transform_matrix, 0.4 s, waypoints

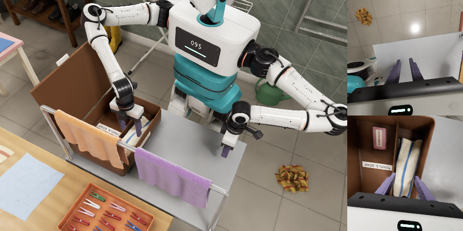R 448 -92 105, -1 3 -100, -21 98 3, 68. L 279 283 112, 0 0 -100, 98 20 0, 30. Base. Camera 868 425 1066, -50 -35 -79, -62 79 4
right matrix: -0.978 -0.209 -0.007 0.448 -0.209 0.977 0.032 -0.092 0.000 0.032 -0.999 0.105; gripper: 0.068
left matrix: -0.205 0.979 0.003 0.279 0.979 0.205 0.003 0.283 0.002 0.003 -1.000 0.112; gripper: 0.030
base: 0.000 0.000 0.000

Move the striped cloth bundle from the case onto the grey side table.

right matrix: -0.978 -0.207 -0.004 0.448 -0.207 0.978 0.034 -0.092 -0.003 0.034 -0.999 0.084
left matrix: -0.205 0.979 0.002 0.279 0.979 0.205 0.002 0.283 0.002 0.002 -1.000 0.112
